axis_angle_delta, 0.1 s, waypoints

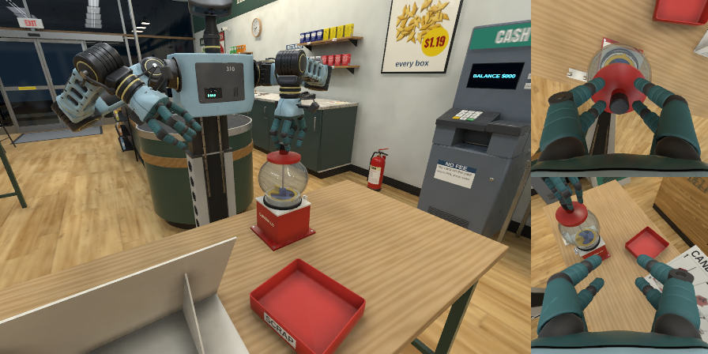R 514 -261 386, 36 64 -68, 87 -49 0, 46, tips 19 -31 131, 19 31 131, -19 31 131, -19 -31 131. L 507 33 317, 0 -1 -100, 28 -96 1, 37, tips 19 27 131, 19 -27 131, -19 -27 131, -19 27 131. Base. Camera 1100 -418 519, -78 49 -38, 53 85 -1

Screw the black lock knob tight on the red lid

right position: 0.0 0.0 0.0; rotation: -0.96 0.11 -0.26 0.3; gripper: 4.6; thumb: 0.0 0.0 0.0; index: 0.0 0.0 0.0; middle: 0.0 0.0 0.0; ring: 0.0 0.0 0.0
left position: -0.3 0.6 0.0; rotation: 0.01 0.02 1.00 20.1; gripper: 3.8; thumb: 0.0 0.0 0.0; index: 0.0 0.0 0.0; middle: 0.0 -0.1 0.0; ring: 0.0 0.0 0.0
base: 0.0 0.0 0.0
